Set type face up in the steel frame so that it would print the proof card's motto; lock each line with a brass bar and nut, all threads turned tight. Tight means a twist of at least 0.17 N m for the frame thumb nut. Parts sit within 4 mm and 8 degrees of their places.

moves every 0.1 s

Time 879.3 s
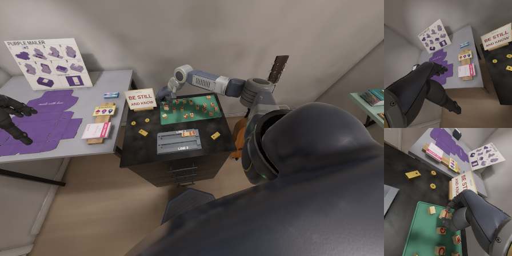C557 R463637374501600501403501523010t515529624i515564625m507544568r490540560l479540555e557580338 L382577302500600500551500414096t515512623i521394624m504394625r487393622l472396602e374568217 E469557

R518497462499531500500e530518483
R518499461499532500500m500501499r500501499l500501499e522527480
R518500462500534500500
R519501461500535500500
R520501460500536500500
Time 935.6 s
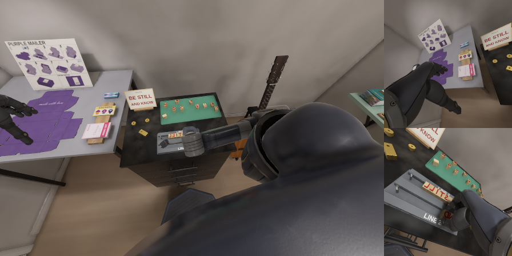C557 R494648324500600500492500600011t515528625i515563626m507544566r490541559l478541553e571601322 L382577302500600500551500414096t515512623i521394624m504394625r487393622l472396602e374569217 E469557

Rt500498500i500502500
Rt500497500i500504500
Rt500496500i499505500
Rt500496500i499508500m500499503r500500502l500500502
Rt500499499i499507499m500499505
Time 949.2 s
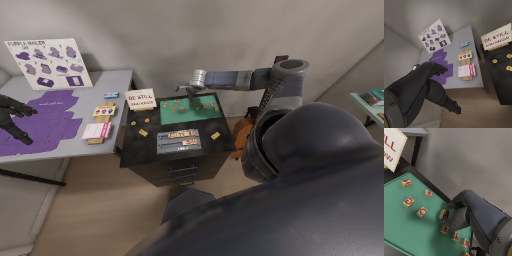C557 R496637388500600500474500596010t515529625i515564626m507544569r490540561l479540555e574563335 L382577302500600500551500414096t515512623i521394624m504394625r487393622l472396602e374569217 E469557

R492497448500503500500e504502498
R491500447500503500500e500505500
R491501447499503500500e495508502
R491501447499502500500e491508504
R491501447500502500500e485510506
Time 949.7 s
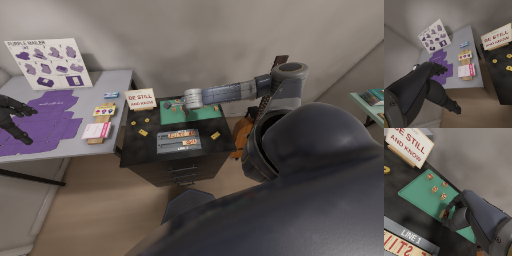C557 R491636359500600500479500598010t515529625i515564626m507544567r490541560l478541554e574565335 L382577302500600500551500414096t515512623i521394624m504394625r487393622l472396602e374568217 E469557

R491501446500503500500
R491501447499503499500
R492502448499503499500
R493504453500502500500e468519506
R494505459500502500500e468517505
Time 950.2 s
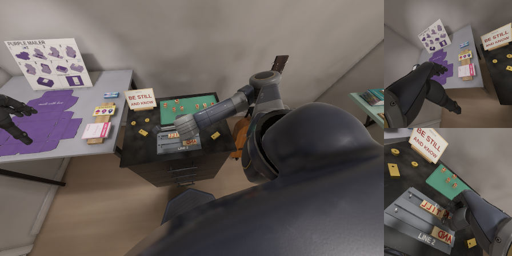C557 R486637331500600500484500599010t515529625i515564626m507544567r490541560l478541554e560575339 L382577302500600500551500414096t515512623i521394624m504394625r487393622l472396602e374568217 E469557

R495505471
R497505482
R500504491
R501503496
hold
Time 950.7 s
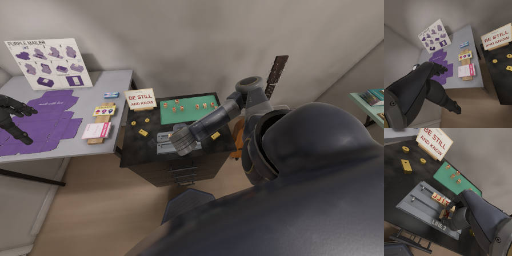C557 R485640322500600500485500599010t515529625i515564626m507544567r490541560l478541554e552580340 L382577302500600500551500414096t515512623i521394624m504394625r487393622l472396602e374568217 E469557

hold
hold
R501500500500501500500
hold
hold
hold
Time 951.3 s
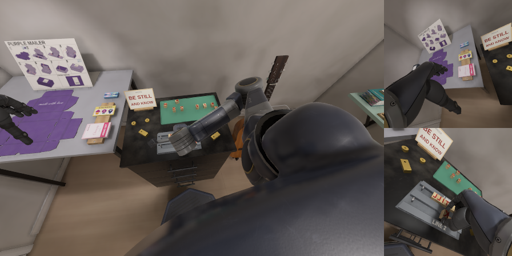C557 R485640322500600500486500599010t515529625i515564626m507544567r490541560l478541554e552581339 L382577302500600500551500414096t515512623i521394624m504394625r487393622l472396602e374568217 E469557

R501506500
R501512501500501500500
R502513500
R501511500
R501510499
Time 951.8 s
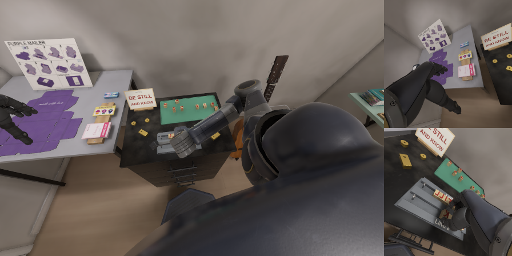C557 R485646323500600500487500599010t515529625i515564626m507544567r490541560l478541554e553583339 L382577302500600500551500414096t515512623i521394624m504394625r487393622l472396602e374568217 E469557

R502507500
R503504500e500497501
R502502500
hold
hold
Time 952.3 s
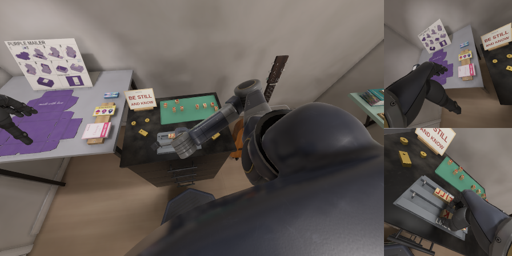C557 R485648323500600500487500599010t515529625i515564626m507544567r490541560l478541554e553583339 L382577302500600500551500414096t515512623i521394624m504394625r487393622l472396602e374568217 E469557

R502500499t501505499i501495499r500501499
Rt500502500i500498500r500501500
Rt500499500i500501500r500499500
Rt500498500i500502500r500499500
Rt500496500i500503500
Rt500496500i500504500
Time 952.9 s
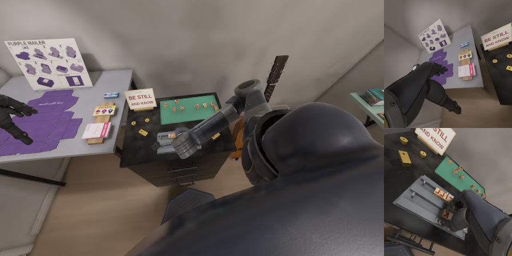C557 R486648323500600500487500599014t515526625i515566626m507544567r490540559l478540554e553583339 L382577302500600500551500414096t515512623i521394624m504394625r487393622l472396602e374568217 E469557

Ri500504500
Ri500504500
hold
hold
R500498500
R500491500
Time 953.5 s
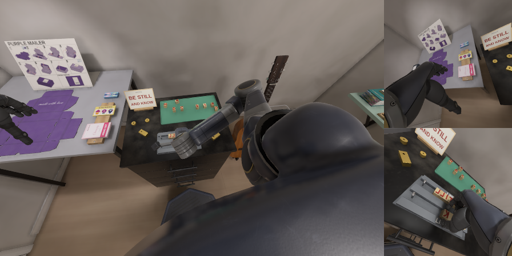C557 R485648323500600500487500599018t515524625i515571626m507544567r490540559l478540554e553583339 L382577302500600500551500414096t515512623i521394624m504394625r487393622l472396602e374568217 E469557

R500482501m500500503r500500502l500500502
R496477511500501500500i500499500m500500505r500500504l500500503
R491476524500503500500m499500506
R486484536500504500500r500500504e500486504
R482494544500505500500r500500502l500500502e496489504
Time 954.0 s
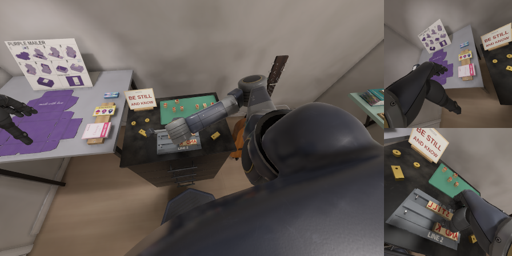C557 R481638333500600500491500600018t515524625i515570626m506544572r490540563l478540557e554578340 L382577302500600500551500414096t515512623i521394624m504394625r487393622l472396602e374568217 E469557

R481499547500505501500m500500502r500500502e493492503
R481501546500505501500e491495503
R481501546501506500500r500500501e486498503
R481501547501506500500l501499502e483499503
R481502546501505501500e481497503
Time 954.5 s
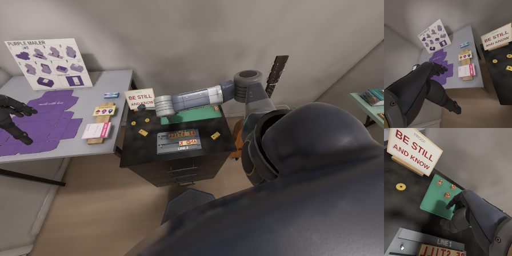C557 R470638359501600499502501600018t515524625i516570626m506544574r490540566l478540558e547575342 L382577302500600500551500414096t515512623i521394624m504394625r487393622l472396602e374568217 E469557

R481502546501505501500l500499501
R481502546501505500500l500499500
R482503545500505500500e472500500
R484505540500505501500e472500499
R487507534501504501500e474501498
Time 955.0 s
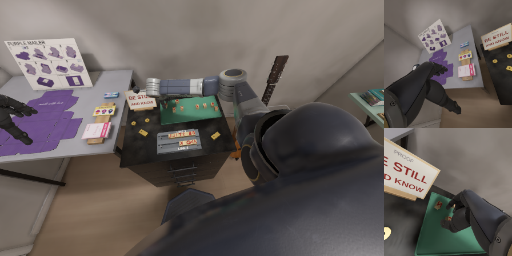C557 R460640384500600499511501599018t515524625i516570626m506544574r490540566l479539560e534575342 L382577302500600500551500414096t515512623i521394624m504394625r487393622l472396602e374568217 E469557

R491508522
R496507512501501500500
R499505505501501500500
R500503501
hold
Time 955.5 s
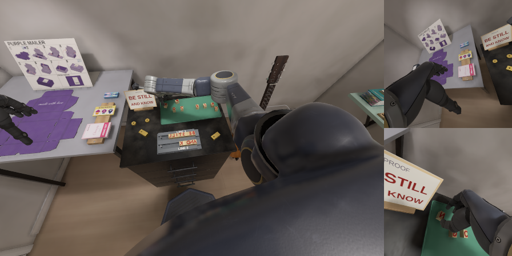C557 R457643391500600500514500599018t515524625i516570626m506544574r490540566l479539560e528576341 L382577302500600500551500414096t515512623i521394624m504394625r487393622l472396602e374568217 E469557

hold
hold
R501506499500501500500
R501512499500502500500
R501513499500502500500
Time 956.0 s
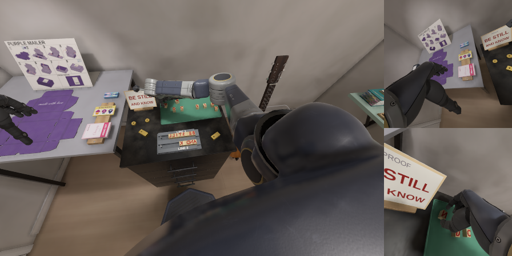C557 R457647391500600500516500599018t515524625i516570626m506544574r490540566l479539560e527577341 L382577302500600500551500414096t515512623i521394624m504394625r487393622l472396602e374568217 E469557

R501511499
R501507499
hold
hold
Rt500506500i500495500
Ri500494500
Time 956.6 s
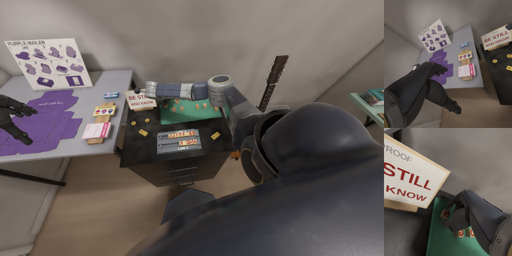C557 R457650391500600500516500599015t515526625i516568626m506544574r490540566l479539560e526579340 L382577302500600500551500414096t515512623i521394624m504394625r487393622l472396602e374568217 E469557

Rt500506500i500494500
Rt500506500i500493500
Rt500503499i500496499
Rt500506498i500493498m500500497r500500498l500501498
R501498499r500500497l501500497
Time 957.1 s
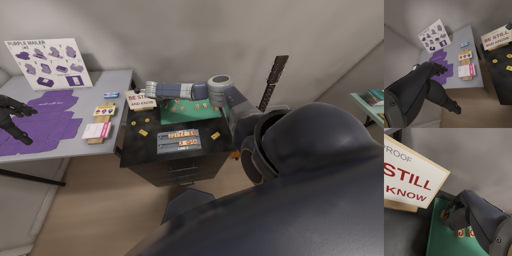C557 R457650391500600500516500599010t515529625i515564626m506544573r490540565l478539559e526579340 L382577302500600500551500414096t515512623i521394624m504394625r487393622l472396602e374568217 E469557

R501491499t500509498i501491498m500500497
R502481498m500500497r500500497l501501497
R505473490500499500500e511487505
R508470479500497500500m500500497r500500497e517485506
R512477466500496500500m500500497r500501498l500501498e522489505
